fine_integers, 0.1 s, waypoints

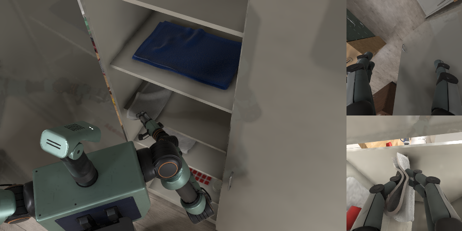R 509 -214 332, 91 33 -24, 23 7 97, 0, tips 0 -7 146, 12 9 148, -12 10 148. L 314 327 594, 0 0 -100, 0 -100 0, 126, tips 0 75 145, 12 -74 147, -12 -74 147. Camera -436 -177 1691, 55 -11 -83, -29 -96 -6
50855,-21400,33200,11860,16653,13167,0,0,-655,14619,1151,925,14773,-1152,952,14775,31416,32685,59427,31405,-1,-19,12610,0,7515,14544,1152,-7409,14653,-1151,-7409,14653

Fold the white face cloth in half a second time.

50839,-21425,33506,11860,16645,13168,0,0,1235,13570,1151,-667,14015,-1152,-695,14018,31439,32649,59432,31408,-1,-2,12610,0,7516,14544,1152,-7410,14652,-1151,-7410,14652
